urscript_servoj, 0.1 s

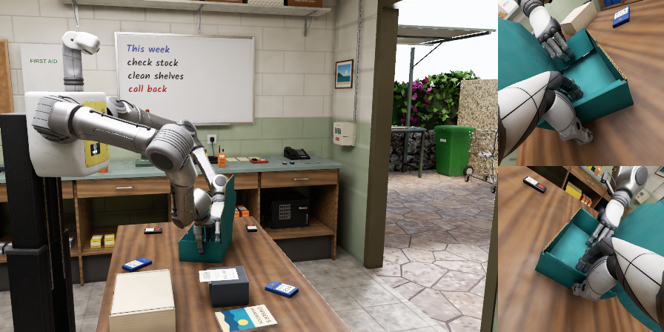R joints 77 34 -122 103 13 -12 63, 485 20 50, 0 -2 -100, 14 99 -2, 30, tips 15 28 133, 25 73 135, 7 75 134, -11 72 131. L joints 54 59 -101 84 -38 27 81, 514 229 18, 1 0 -100, -6 100 0, 81, tips 11 -3 134, 25 -99 135, 6 -102 135, -11 -99 131. Torso joints 865. Base. Camera 689 -1428 619, -2 98 -17, 100 2 0
servoj([1.3356, 0.5867, -2.1240, 1.7944, 0.2260, -0.2149, 1.1049]) # right
rq_move(182) # right
set_thumb([0.015, 0.028, 0.133]) # right
set_index([0.025, 0.073, 0.135]) # right
set_middle([0.007, 0.075, 0.134]) # right
set_ring([-0.011, 0.072, 0.131]) # right
servoj([0.9400, 1.0364, -1.7548, 1.4705, -0.6705, 0.4685, 1.4191]) # left
rq_move(56) # left
set_thumb([0.011, -0.003, 0.134]) # left
set_index([0.025, -0.099, 0.135]) # left
set_middle([0.006, -0.102, 0.135]) # left
set_ring([-0.011, -0.099, 0.131]) # left
set_torso([0.865])
set_base([0.000, 0.000, 0.0000])

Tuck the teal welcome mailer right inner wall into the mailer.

servoj([1.3313, 0.5872, -2.1215, 1.7916, 0.2248, -0.2130, 1.1040]) # right
rq_move(178) # right
set_thumb([0.014, 0.027, 0.134]) # right
set_middle([0.007, 0.075, 0.135]) # right
servoj([0.9613, 1.0211, -1.7947, 1.4535, -0.6915, 0.4639, 1.4503]) # left
rq_move(92) # left
set_thumb([0.011, -0.004, 0.134]) # left
set_middle([0.007, -0.090, 0.136]) # left
set_base([0.000, 0.000, -0.0004])
